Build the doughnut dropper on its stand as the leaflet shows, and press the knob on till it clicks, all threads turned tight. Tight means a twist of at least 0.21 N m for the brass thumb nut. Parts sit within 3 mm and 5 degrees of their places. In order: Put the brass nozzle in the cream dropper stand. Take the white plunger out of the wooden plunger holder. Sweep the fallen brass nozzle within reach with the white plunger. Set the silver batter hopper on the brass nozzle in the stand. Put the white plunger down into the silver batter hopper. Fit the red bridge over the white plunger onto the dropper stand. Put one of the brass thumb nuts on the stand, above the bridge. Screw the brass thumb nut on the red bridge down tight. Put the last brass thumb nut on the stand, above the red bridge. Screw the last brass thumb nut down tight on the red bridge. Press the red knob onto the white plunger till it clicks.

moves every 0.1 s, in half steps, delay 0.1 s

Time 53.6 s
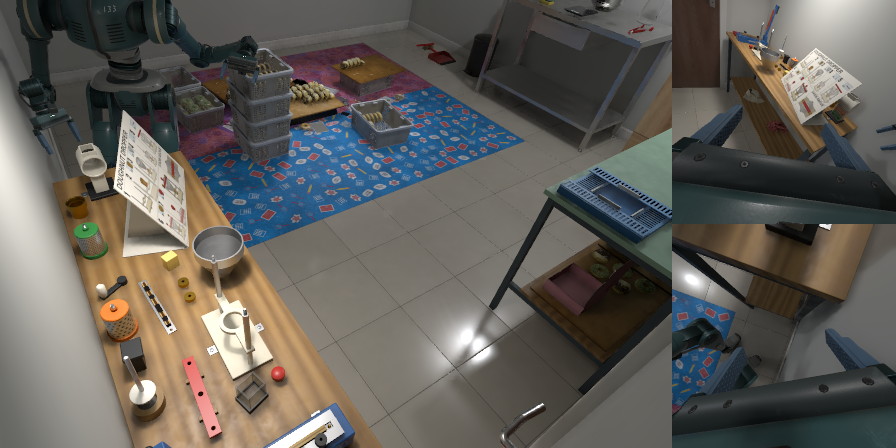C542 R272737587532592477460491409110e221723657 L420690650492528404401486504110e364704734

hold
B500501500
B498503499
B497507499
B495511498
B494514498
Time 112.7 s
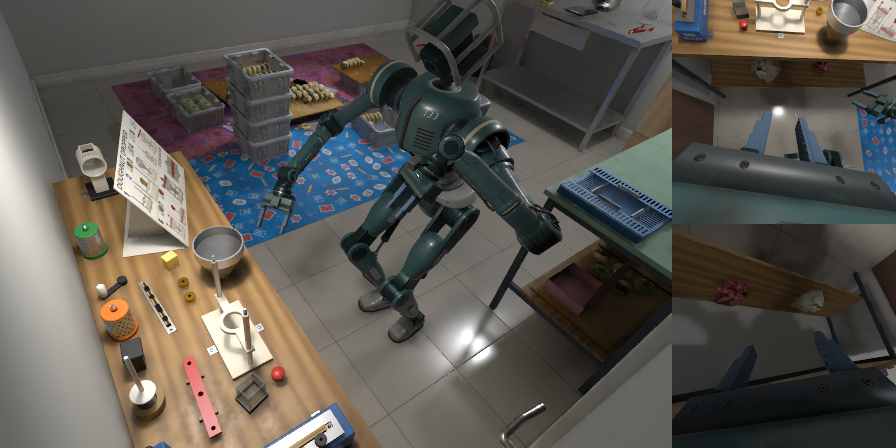C542 R463779535474566430594500466080e518720633 L551680458448584483470500595034e636671432

B526526460
B529529456
B531532451
B533533448
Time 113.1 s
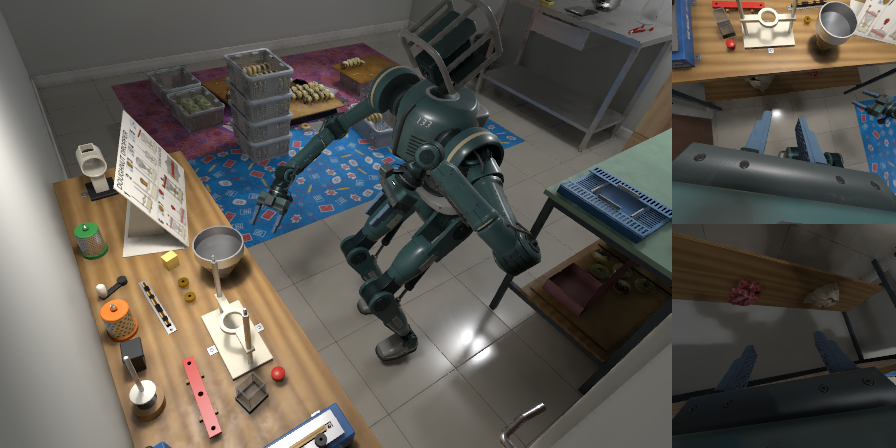C542 R455779537466566434589500454080e523720627 L533680449446584490482500598034e614671413

B535535445
B538536442
B538537442
B538537441
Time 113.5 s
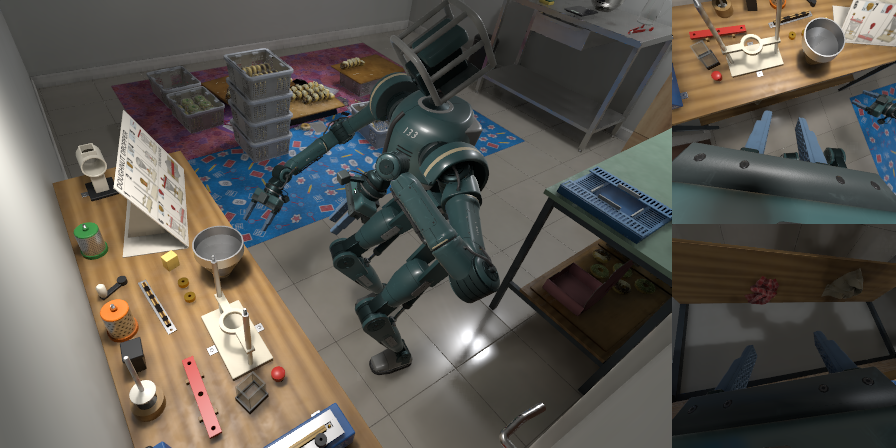C542 R446779542455566440580500440080e528720619 L508681442445584499499500600034e582671393

B538537441
B538537442
B537536444
B535534446
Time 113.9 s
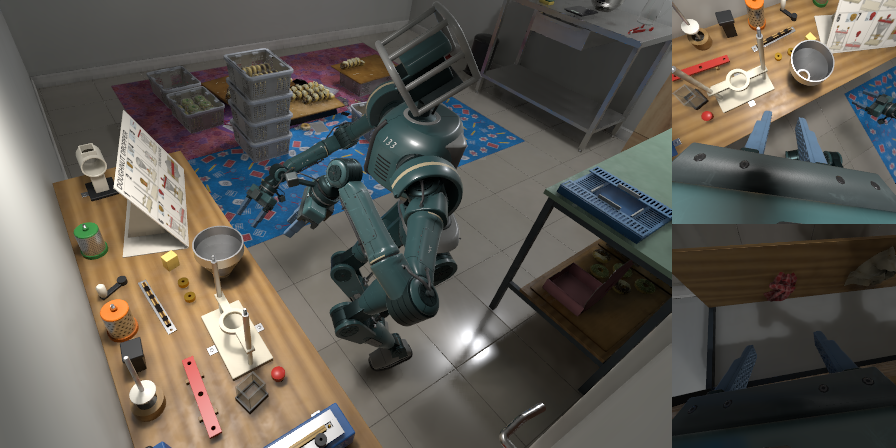C542 R438779548446566449569500427080e531720610 L482681439446584509516500599034e547671378

B533532449
B530530453
B527528457
B525525461
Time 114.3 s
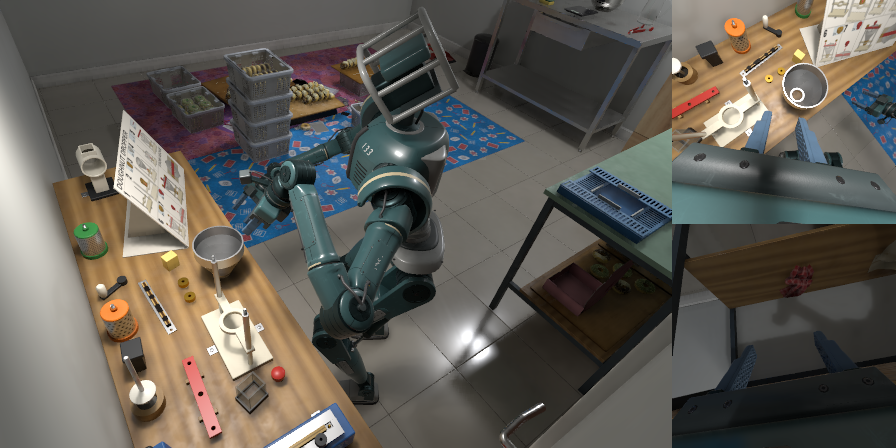C542 R432779553440566456559500419080e533720604 L463681439448584515528500596034e522671371

B521522466
B518518472
B513514478
B509510485
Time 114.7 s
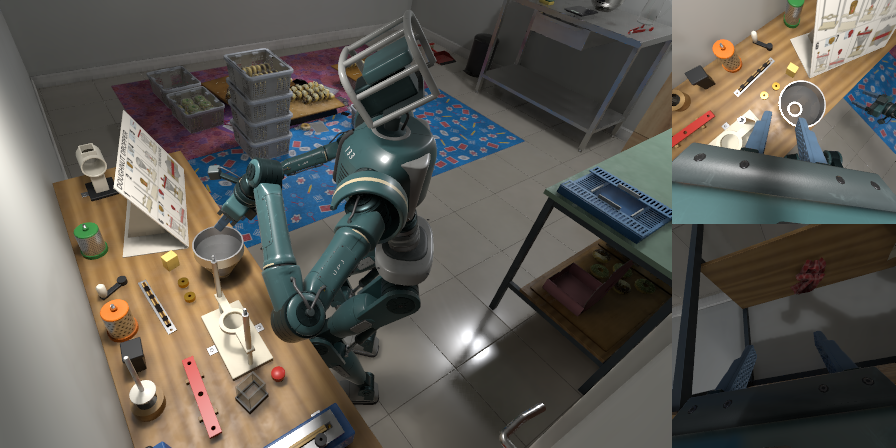C542 R429779558435566462550500414080e534720597 L447681442449584521538500593034e496671367

B505506491
hold
hold
L496500489500492500500
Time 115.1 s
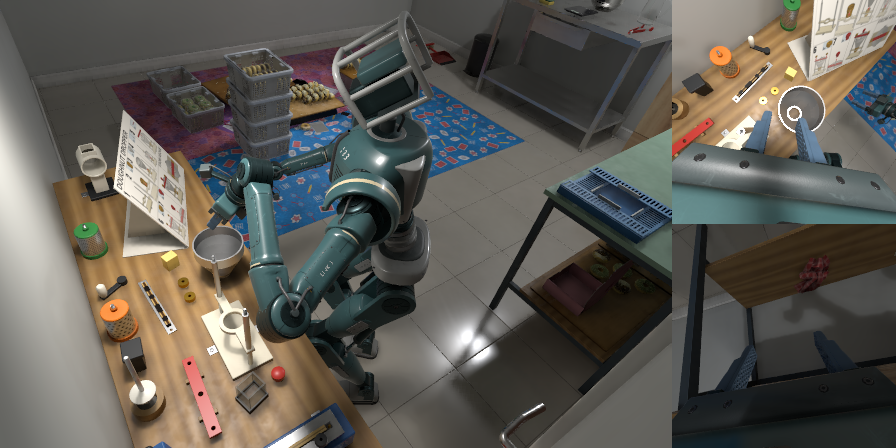C542 R428779559435566463549500413080e534720596 L445680442450584521539500592034e493671367

L491502473502484498500
L486504458501476496500
L481504447501470496500
L480504441501466496500
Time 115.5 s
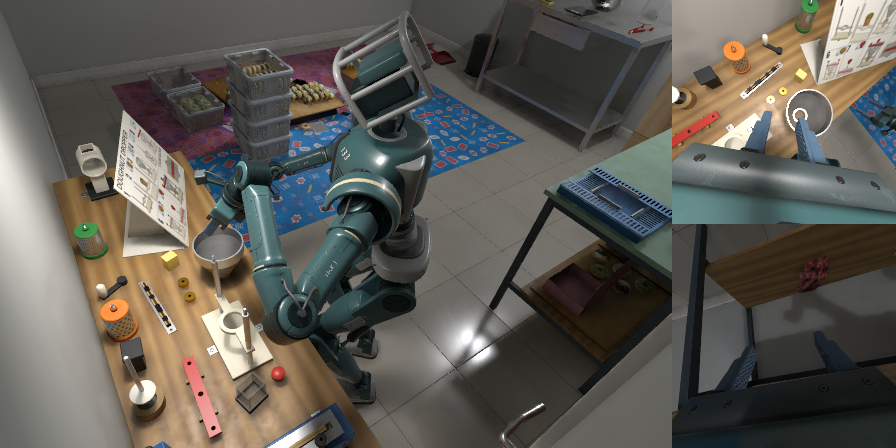C542 R428779559435566463549500413080e534720596 L443681436449585515527499596034e495669366

L480504439503464495500
L480504439503464495500
L480504439501464496500
L480506439501464494500
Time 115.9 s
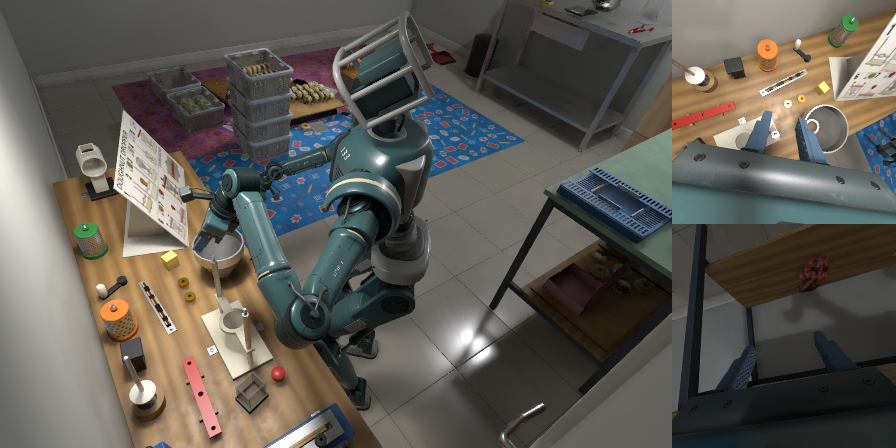C542 R428779559435566463549500413080e534720596 L437682421450587502497496600034e502666362

L480506439501464494500
L480504439501464496500
L482504438501464496500
L482504438503464495500
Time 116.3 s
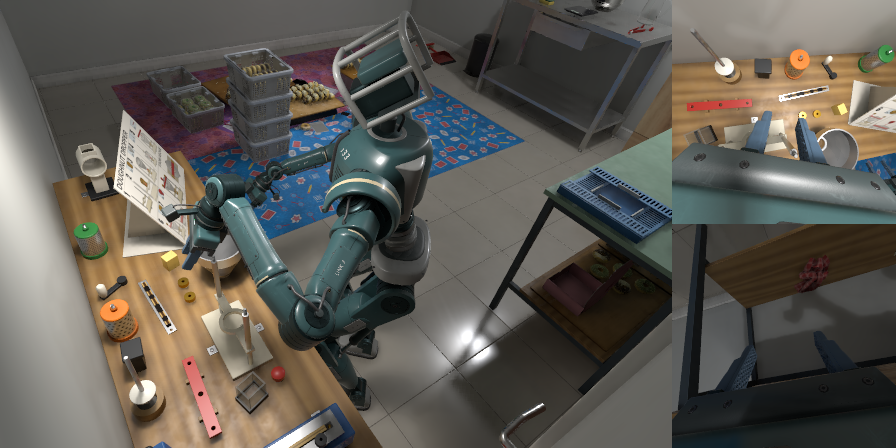C542 R428779559435566463549500413080e534720596 L433683408455589491471495596034e504666362

L480504439503464495500
L480504439501464496500
L482506440501464494500
L482506440501464494500
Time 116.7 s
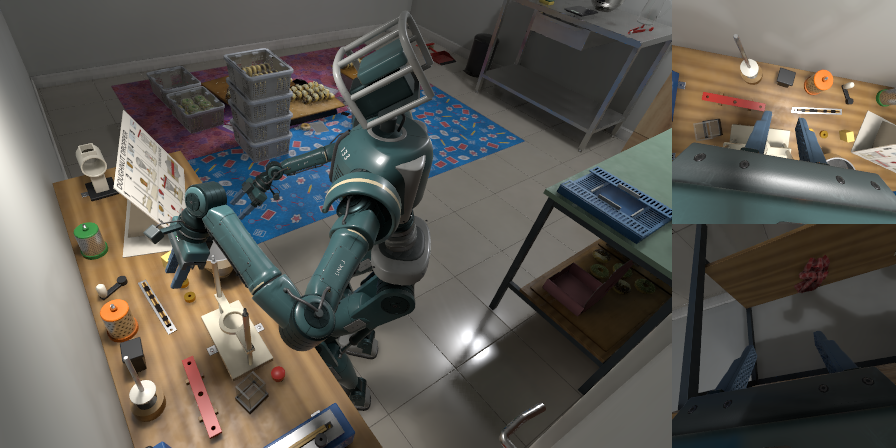C542 R428779559435566463549500413080e534720596 L429684395462591481447495585034e503666362

L482504440501464496500
L483504442501466496500
L483504442501464496500
L482504440501464496500
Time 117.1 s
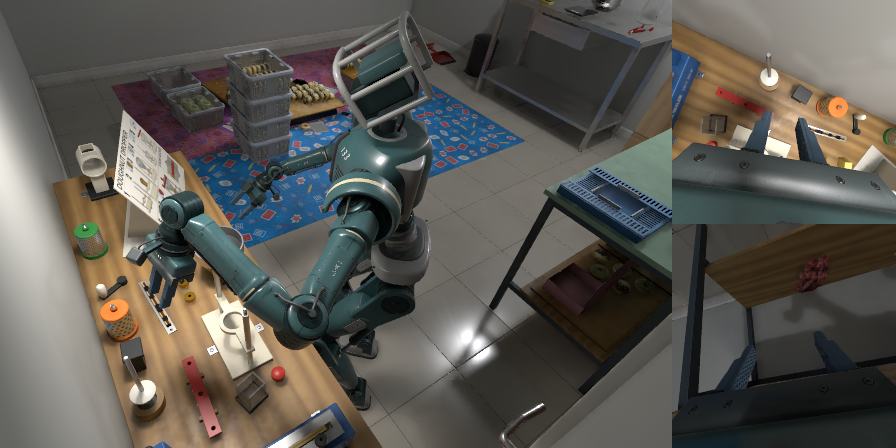C542 R428779559435566463549500413080e534720596 L425685383472592474426497568034e499668364

L483504442501464496500
L485504444501466496500
L484504448501468496500
L488504461501476496500
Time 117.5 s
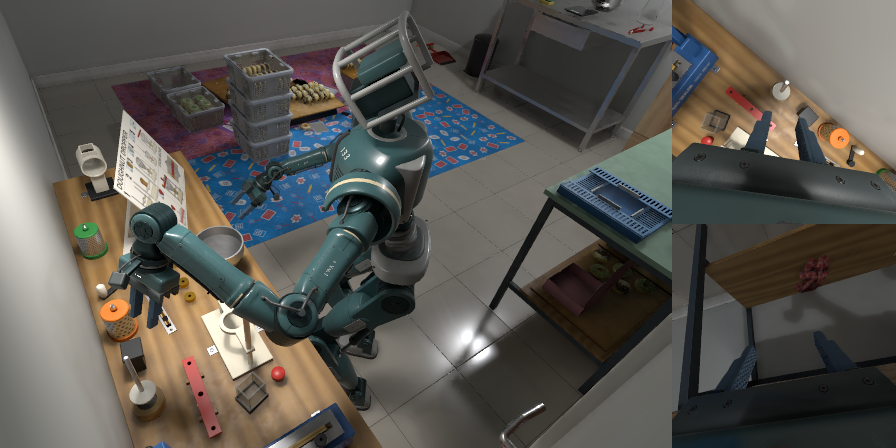C542 R428779559435566463549500413080e534720596 L421686371483594470412499547034e494670366

L493502475500484498500
L498500488
L499500496500498500500
hold
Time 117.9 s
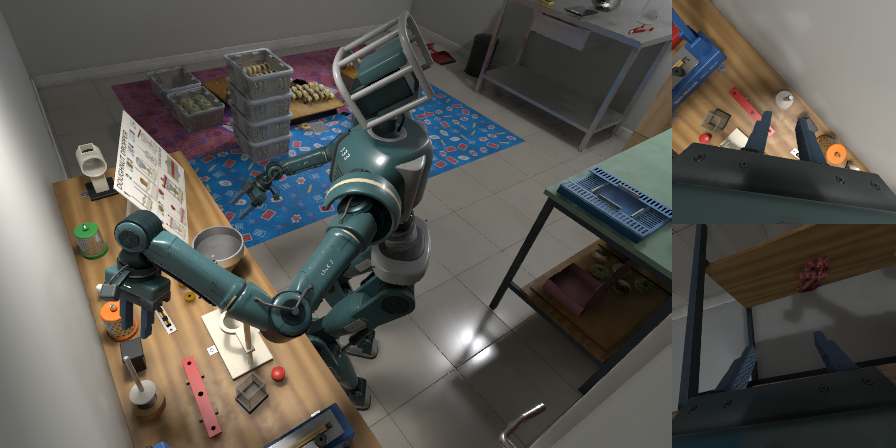C542 R428779559435566463549500413080e534720596 L420687367486594469409500541034e493670367

hold
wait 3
L498500500
hold
hold
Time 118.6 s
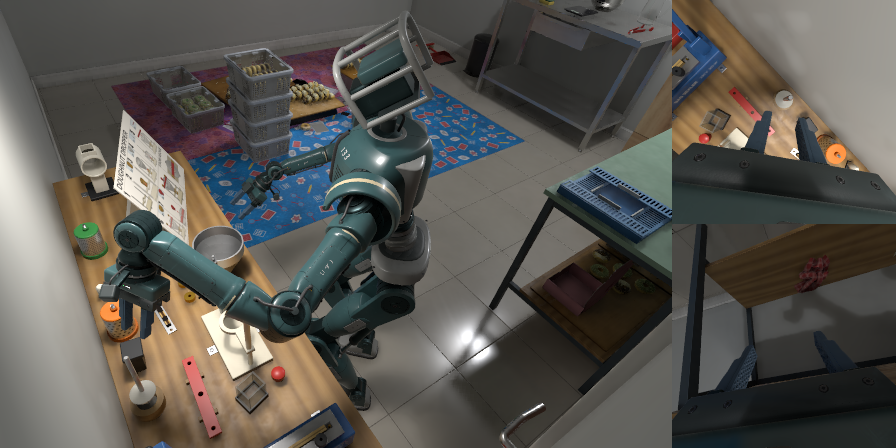C542 R428779559435566463549500413080e534720596 L420687367486594469409500541034e493670367

hold
L495514493
L487530484
L481548475
L478558472
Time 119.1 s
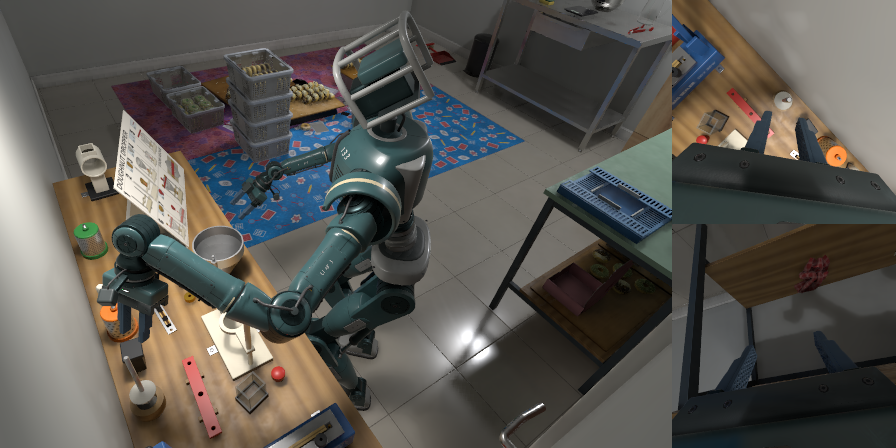C542 R428779559435566463549500413080e534720596 L418691365486594469409500541034e493671367

L481556473
L483548477
L489538484
L494530489
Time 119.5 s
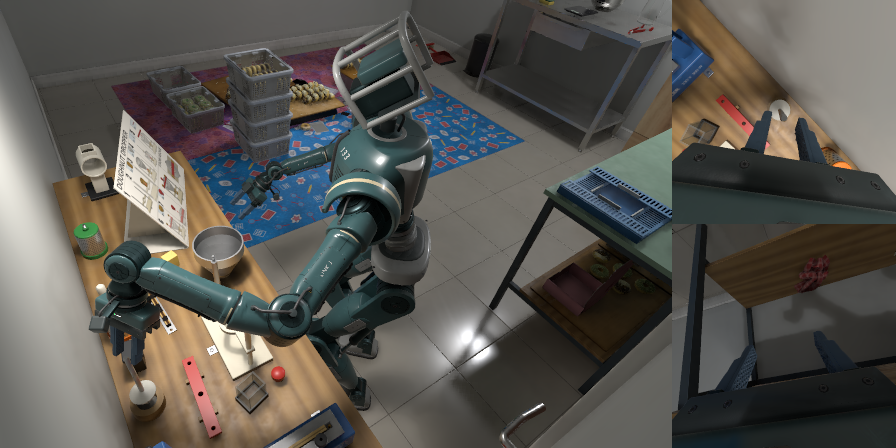C542 R428779559435566463549500413080e534720596 L414702360486594469409500540034e493673367

L499516494
hold
hold
hold
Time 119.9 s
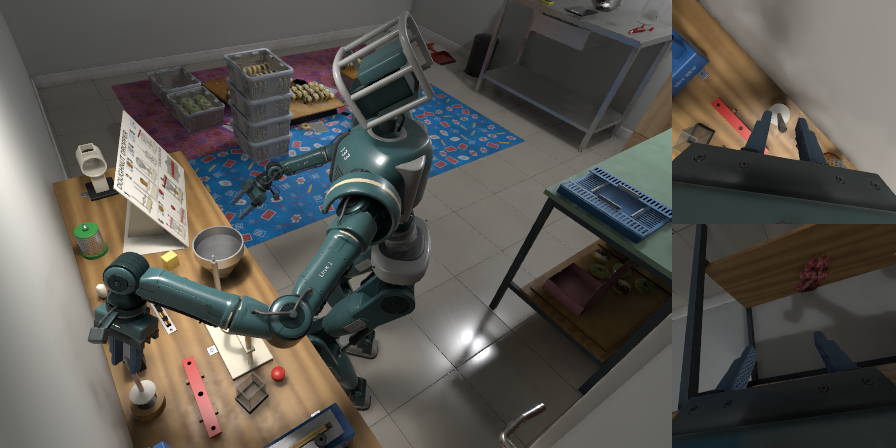C542 R428779559435566463549500413080e534720596 L414705359486594469409500541034e494674367

L500500500500500500466
hold
hold
hold
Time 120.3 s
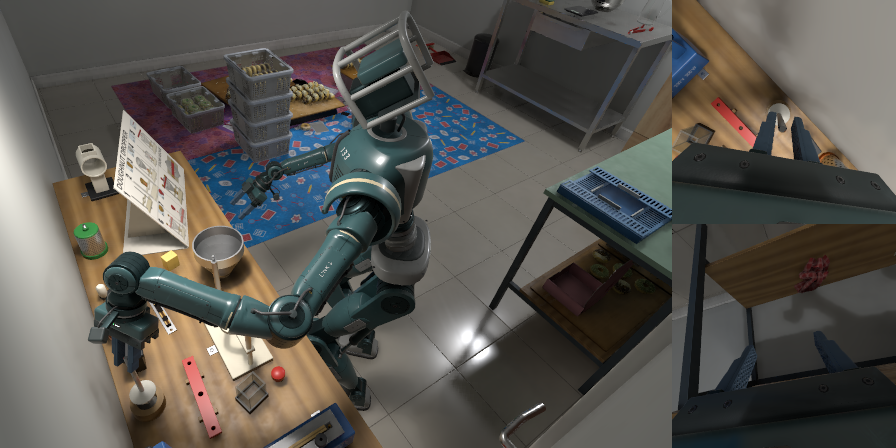C542 R428779559435566463549500413080e534720596 L414705359486594469409500541018e494674367

hold
hold
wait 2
L500478500
L500456502
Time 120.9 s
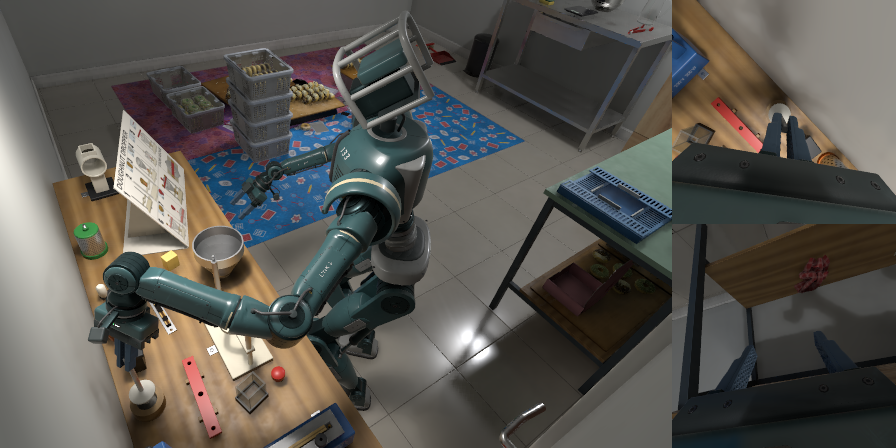C542 R428779559435566463549500413080e534720596 L414704359486594469409500541009e493674367

L503438507500504502500
L511428514500510500500
L524422530500520500500
L535422544500528500500
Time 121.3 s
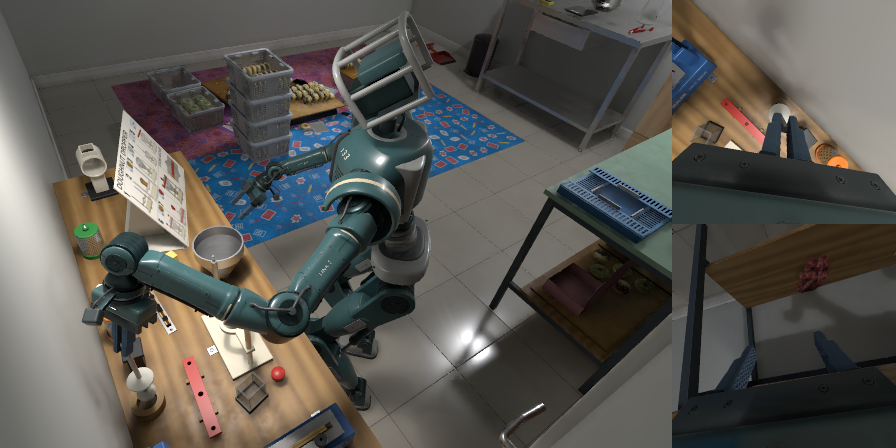C542 R428779559435566463549500413080e534720596 L416690362484594470412500547009e492670367

L540422551500534500500e522474486
Re500500500 L541428553500534500500e524462485
Re502500500 L535440546500530500500e526458487
Re502500500 L530450539502526500500e524460489
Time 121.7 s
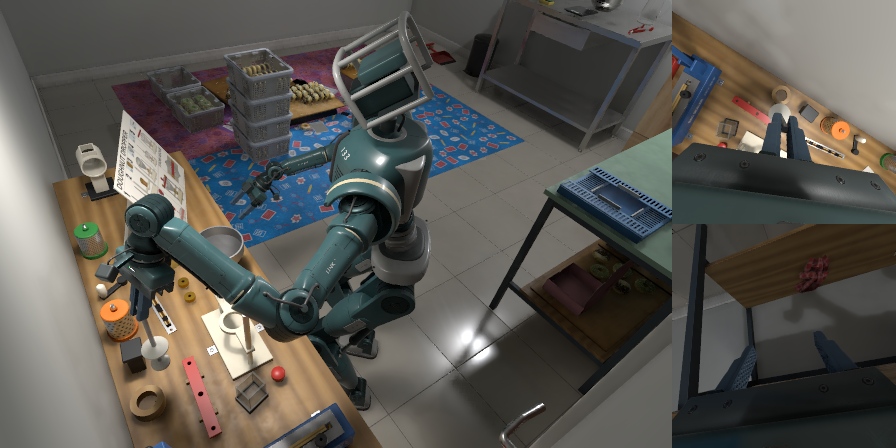C542 R428779559435566463549500413080e534720596 L424674373477594474426500567009e497663364

Re500500500 L527458535502522500500e521464492
L525458536502522500500e519466494
L525458536502522500500e518468497
L525458536502522502500e516466499
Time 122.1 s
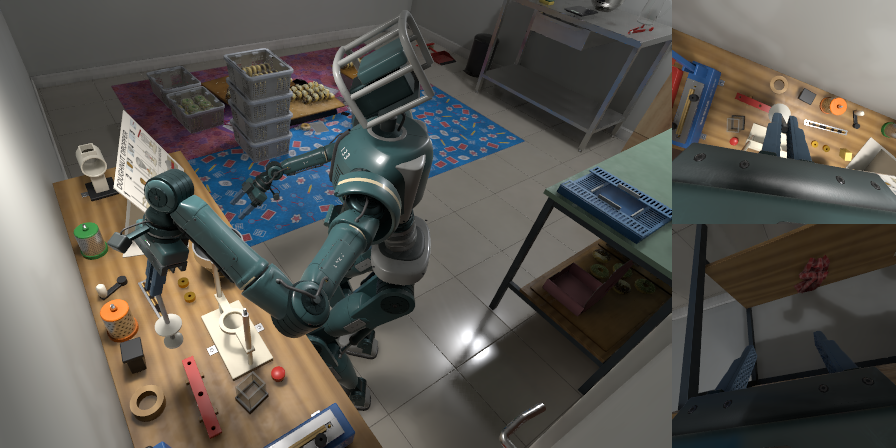C542 R428779559435566463549500413080e534719596 L430665380474594479438500578009e501656363

L526456538500524502500e514468499
L527448546500528500500e513460502
L531444555500532500500e511456504
L532446559500534502500e511462504
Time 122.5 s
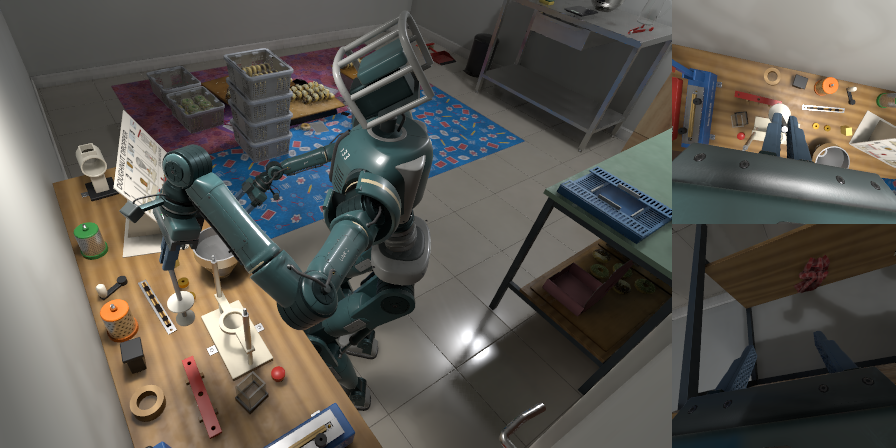C542 R428779559435566463549500413080e534720596 L436655389470594484454500589009e504648363

L532446561500536502500e505462507
L531448565500536500500e500462510
L529454568500536500500e496464513
L526460572500538500500
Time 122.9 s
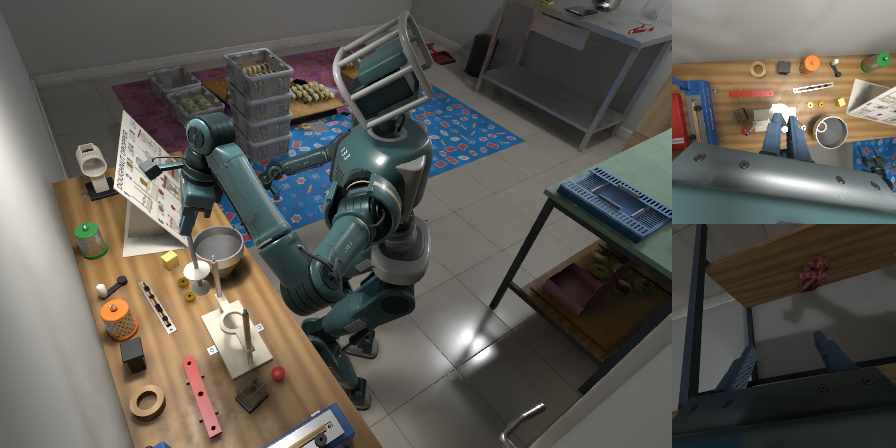C542 R428779559435566463549500413080e534720596 L443645403467594492479501598009e504640365

L524464573500538502500
L524468573500536502500
L524470571502536500500
L522470573502536500500
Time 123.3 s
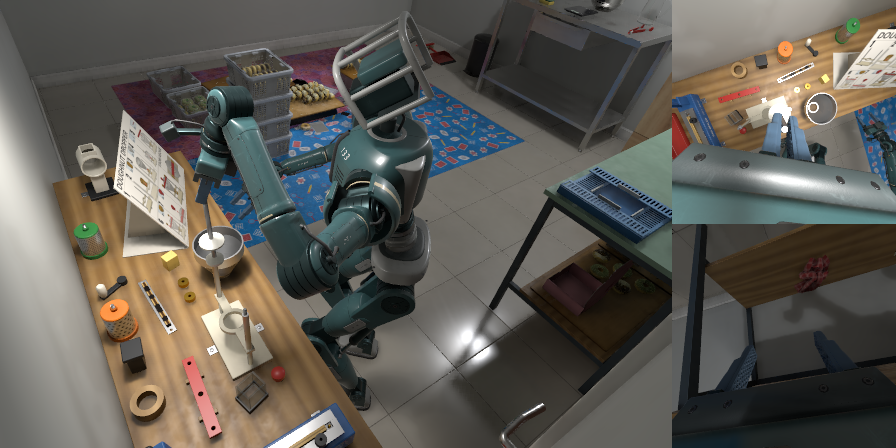C542 R428779559435566463549500413080e534720596 L449638418466594502506500600009e502634369

L522470573500536500500
L522472569500536500500e492464522
L521474565500532502500e494466522
L518478551500526502500e493474518
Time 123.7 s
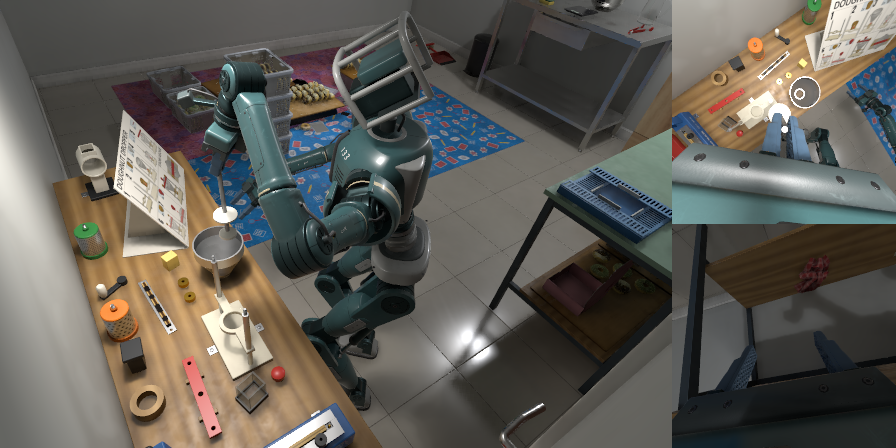C542 R428779559435566463549500413080e534720596 L453632433467594511531500595009e500627374

L513486534500518500500e494484513
L505492517
L501496506500502500500
hold
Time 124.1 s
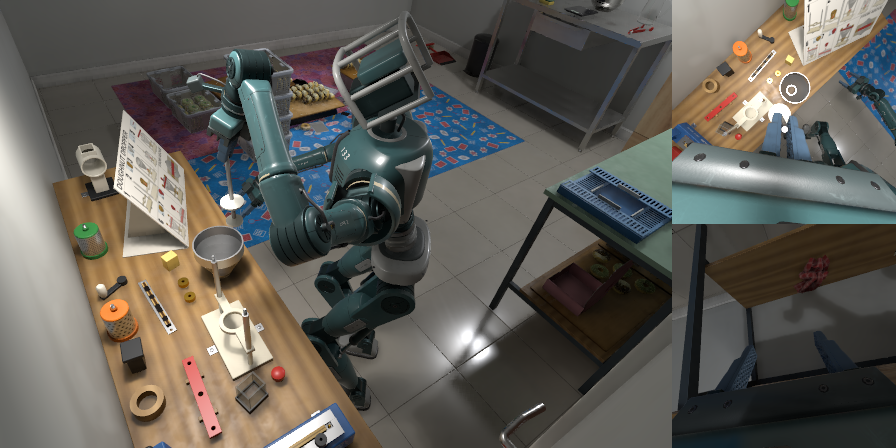C542 R428779559435566463549500413080e534720596 L455630438469594513539500592009e499624376

hold
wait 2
B500500499
B501498497
B501494493
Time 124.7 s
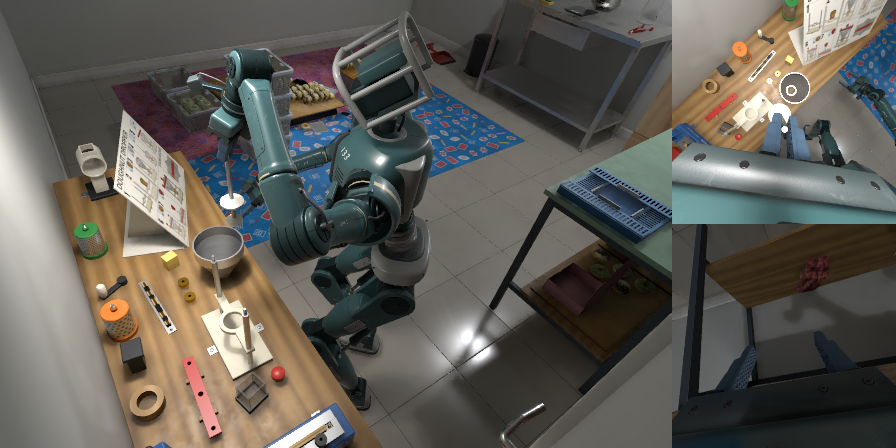C542 R428779559435566464549500413080e534720597 L455631438468594513539500592009e498624376

B502490490
B502487486
B503485483
L500500500 B503482479
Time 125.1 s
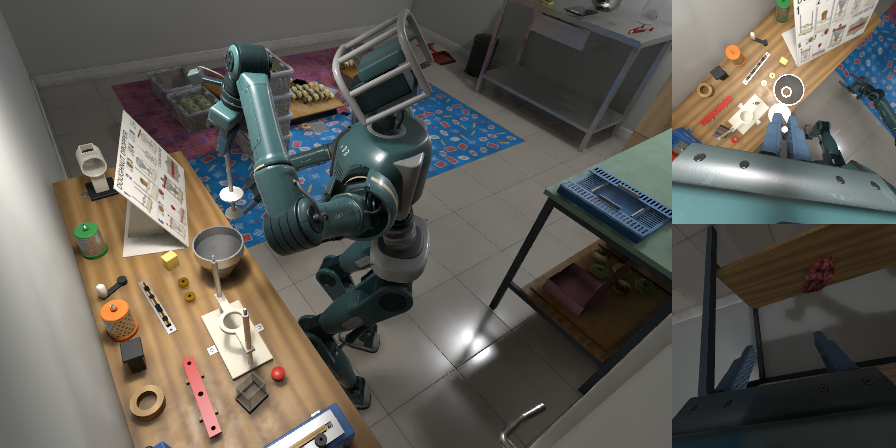C542 R431779569433566466545500411080e539720602 L453631447469594514543500590009e494624383

B504478476
B504475474
B504473471
B504471468
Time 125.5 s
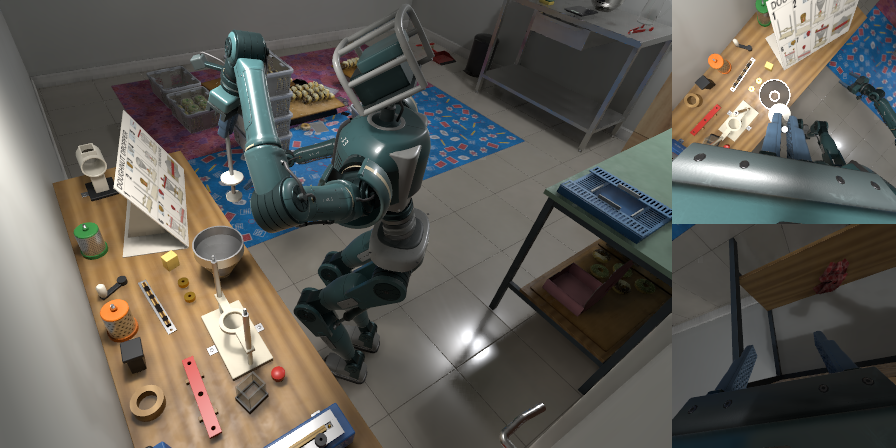C542 R439779589431566472538500408080e548720614 L451631466470594517550500587009e487624399

B505469466
B505466463
B505464461
B505463460
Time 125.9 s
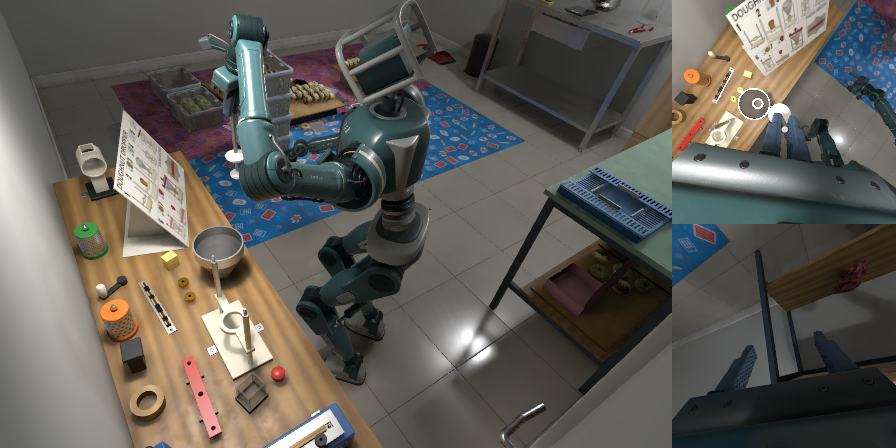C542 R451779615428566479528500404080e563720628 L450631491472594520559500581009e478624421

B506462459
B506460457
B506460457
B505460456
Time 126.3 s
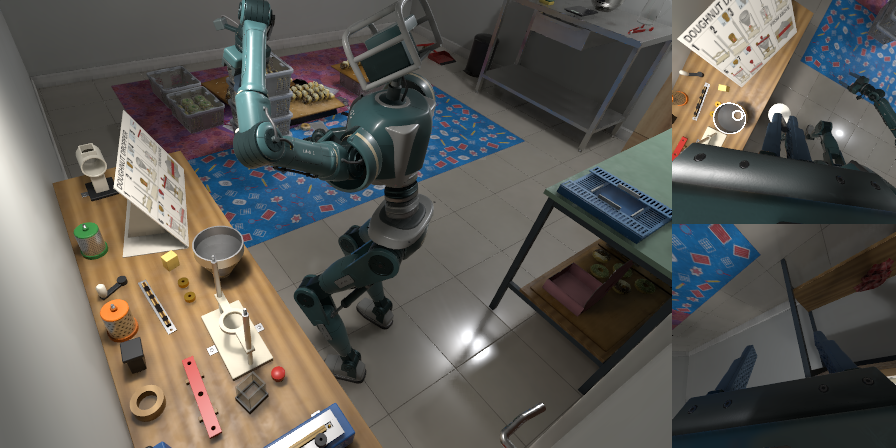C542 R469779644426566488516500401080e581720643 L452631521475594523568500573009e472624447

B505460456
B506459455
B506460456
B506460457
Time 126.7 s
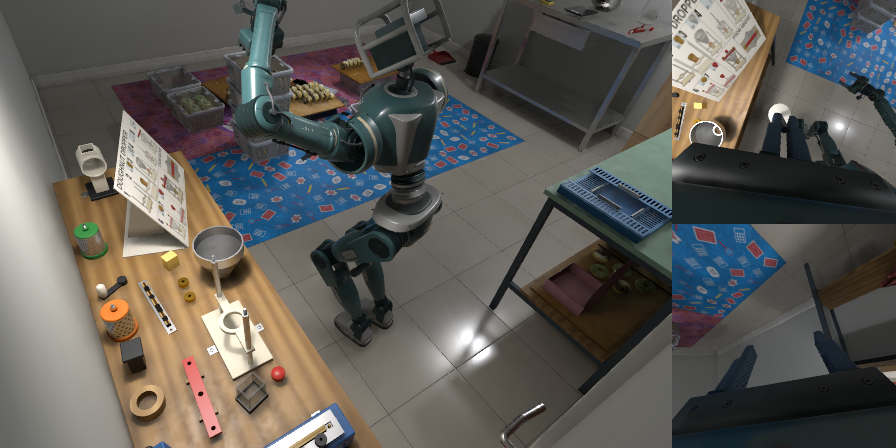C542 R492779671425566498503500400080e603720655 L459631552478594526577500563009e468624476

B505462459
B505463460
B505465461
B505466463
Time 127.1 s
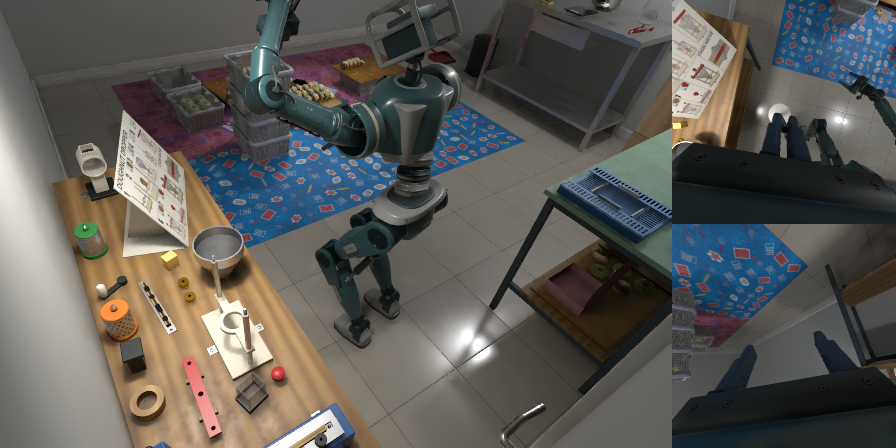C542 R512779690425566506492500400080e619720662 L467631575481594528584500555009e469624496

B505468465
B505470467
B504473470
B504475473
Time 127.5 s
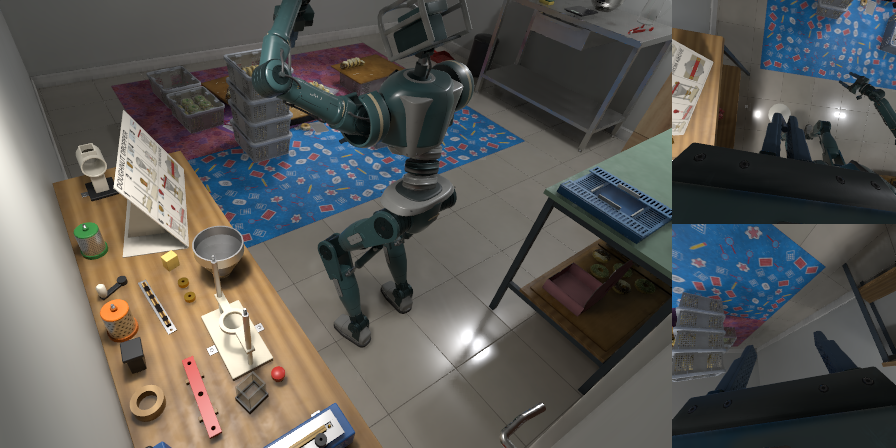C542 R536779709427566514481500402080e641720669 L479631600484594530589500545009e471624524

B504478476
B503481479
B502484483
B502487486
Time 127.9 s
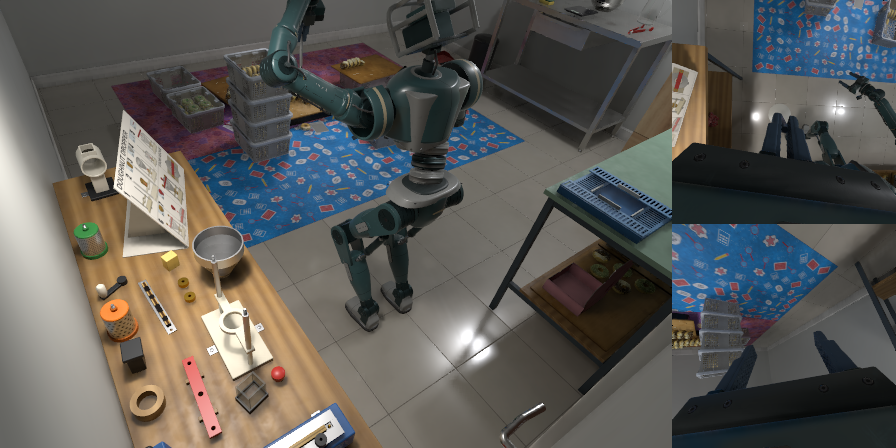C542 R551779718428566519475500403080e653720672 L486631613486594531592500539009e474624537

B502490489
B501493493
hold
hold
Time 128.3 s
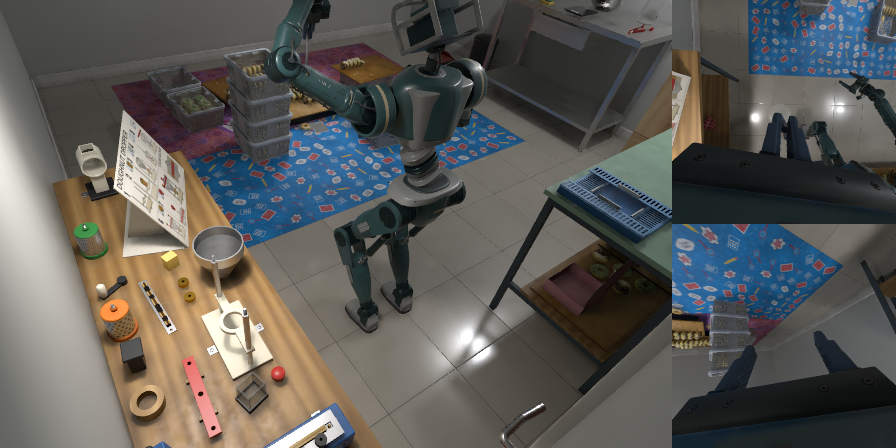C542 R556779721428566521472500404080e657720672 L490631617487594531593500537009e476624542

hold
hold
hold
hold
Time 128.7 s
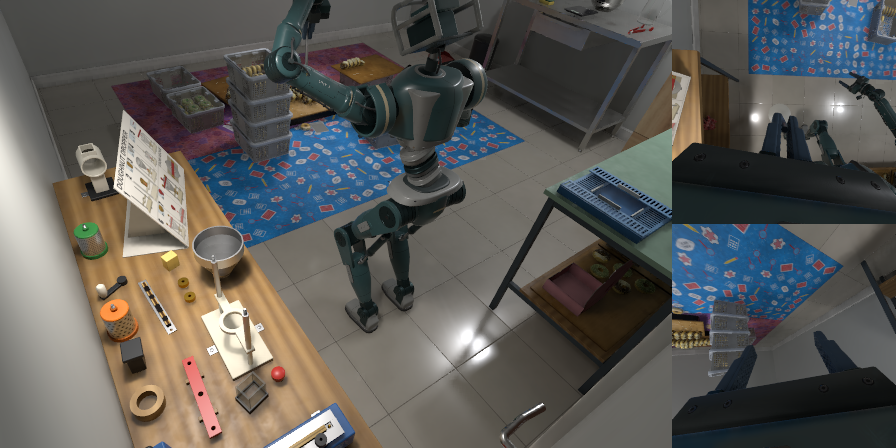C542 R556779721428566521472500404080e657720672 L489631617487594532593500537009e476624542

hold
L500500500
R500504500 L500504500
R500512500e500512500 L500510500e500512500
R500520500e500522500 L500518500e500520502
R500528500e502530500 L500526500e502528502
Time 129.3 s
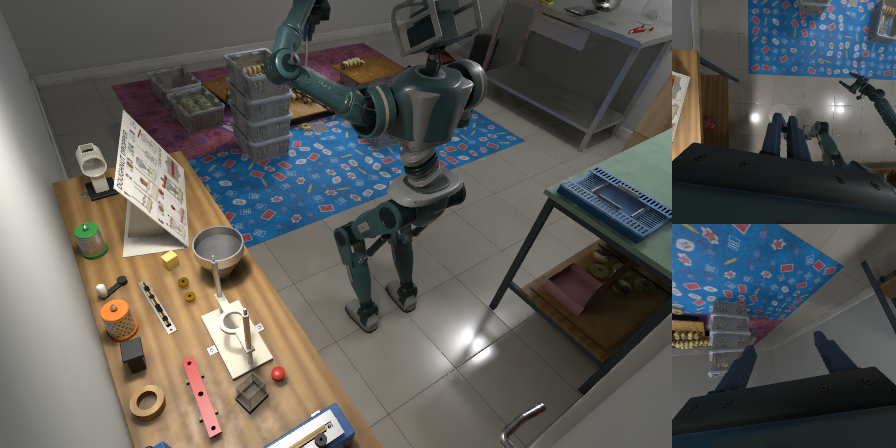C542 R556782721428566521472500404080e657722672 L489633617487594532593500537009e476627542

R500534500e500534500 L500532500e502534500
R500540500e500540500 L500540500e500540500
R500546500e498542500 L500546500e498544498
R500554500e496546499 L502552500e497548496
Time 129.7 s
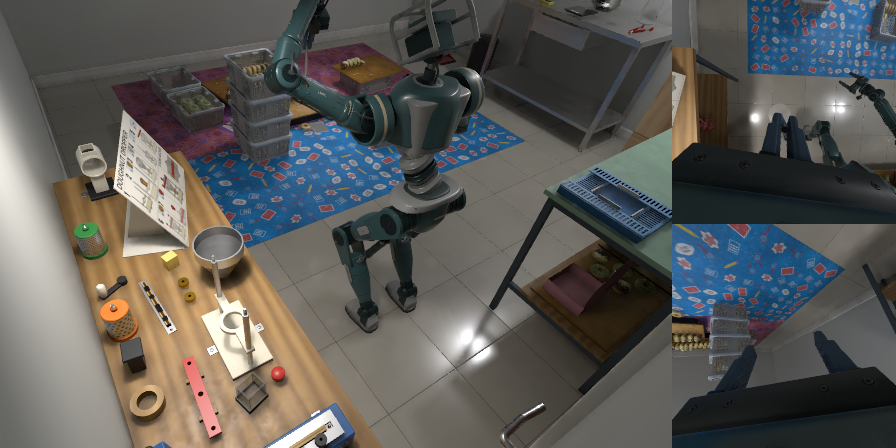C542 R556790721428566521472500404080e657731672 L489642617487594532593500537009e475635542

R500550500e498546498 L500550500e498546498
R500542500e500544500 L500542500e500542500
R500542500e500542500 L500542500e500542500
R500542500e500542500 L500538500e500540500
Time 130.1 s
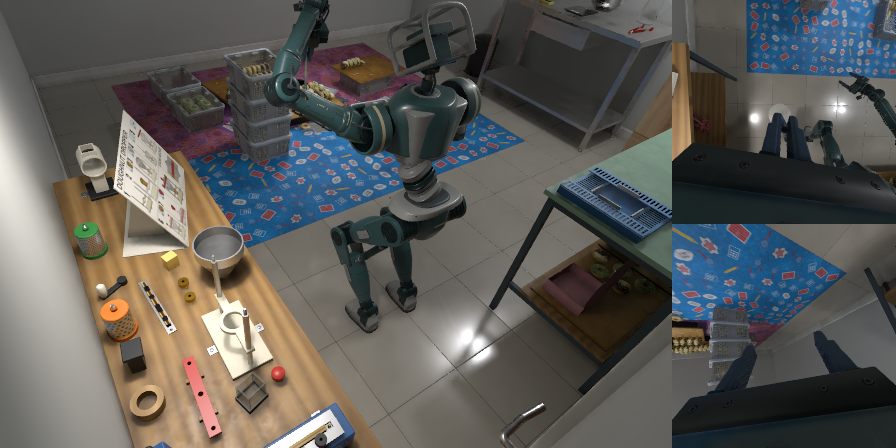C542 R556800721428566521472500404080e657740672 L489652617487594532593500537009e475645541

R500540500e500542500 L500540500e500542500
R500542500e500542500 L500540498e500542500
R502542500e500542500 L502540500e500542500
R500542500e500542500 L500542500e500542500
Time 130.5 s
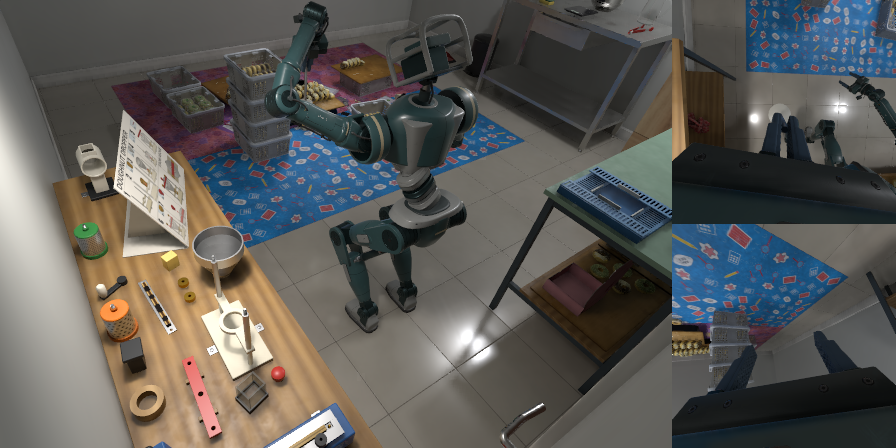C542 R556809721428566521472500404080e657749672 L489661617487594532593500537009e475653541

R500540500e500542502 L500540500e500542500
R500544500e500542500 L500542500e500544500
R500542502e500542500 L502540500e500542500
R500542500e500542500 L500540500e500542500
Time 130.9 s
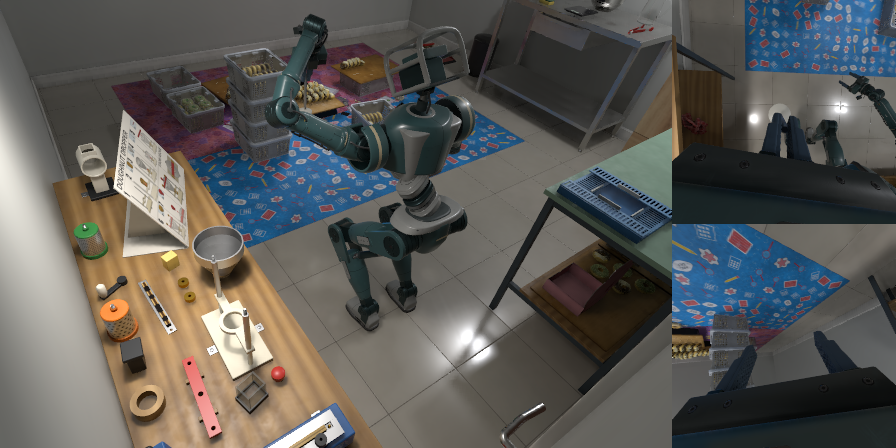C542 R556818721428566521472500404080e657758672 L489670617487594532593500537009e475663541

R500538500e502542500 L500538500e502540500
R500542500e500542500 L500542500e500542500
R500542500e500542500 L500542500e500542500
R500540500e500542500 L500540500e500542500
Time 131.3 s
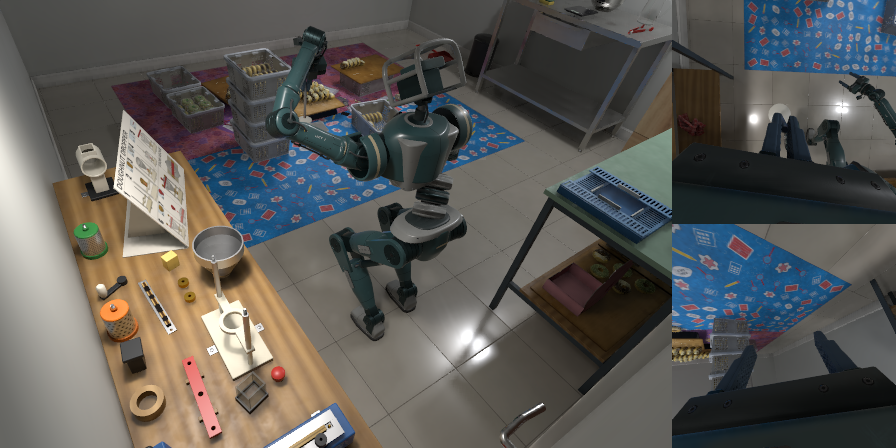C542 R556827721428566521472500404080e657767672 L489679617487594532593500537009e475672541

R500542500e500542500 L500540500e500542500
R502544500e500542500 L500540500e500542500
R500542500e500542500 L500542500e500542500
R500540500e500542500 L502540500e500540500
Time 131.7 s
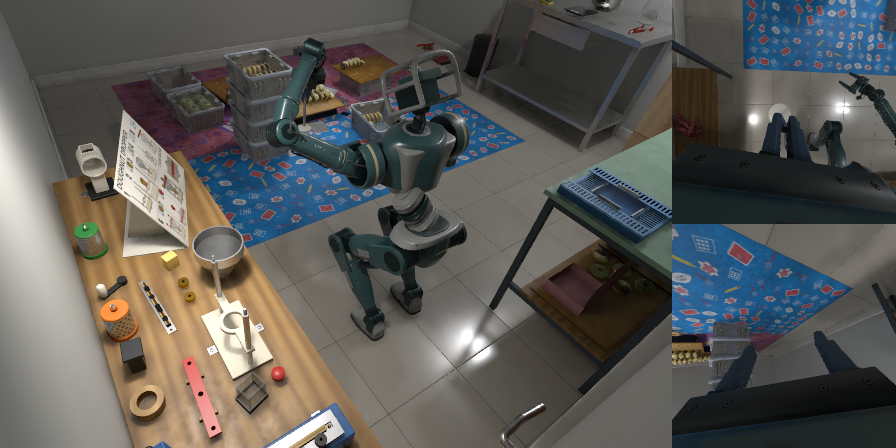C542 R556835721428566521472500404080e657774672 L489686617487594532593500537009e475678542

R500542500e500542500 L500540500e500540500
R500542500e500542500 L500540500e500540500
R500542500e500542500 L500540500e500542500
R500542500e500542500 L500540500e500542500
